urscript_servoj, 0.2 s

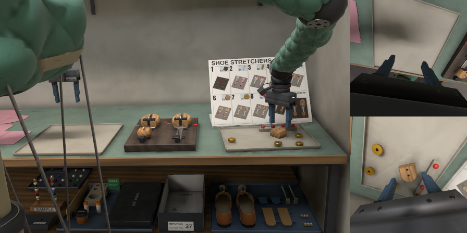R joints 62 44 -90 64 79 -64 -125, 874 -456 60, 0 0 -100, 54 84 -1, 67. L joints 46 60 -72 114 62 -79 70, 626 325 173, 0 0 -100, 30 -95 0, 70. Torso joints 945. Base. Camera -509 -623 507, 88 38 -29, 38 -92 -5
servoj([1.0832, 0.7639, -1.5656, 1.1095, 1.3852, -1.1162, -2.1803]) # right
rq_move(100) # right
servoj([0.8084, 1.0493, -1.2626, 1.9845, 1.0828, -1.3810, 1.2268]) # left
rq_move(93) # left
set_torso([0.945])
set_base([0.000, 0.000, 0.0000])

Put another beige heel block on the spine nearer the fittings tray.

servoj([1.0644, 0.7520, -1.5613, 1.0864, 1.3791, -1.0932, -2.1801]) # right
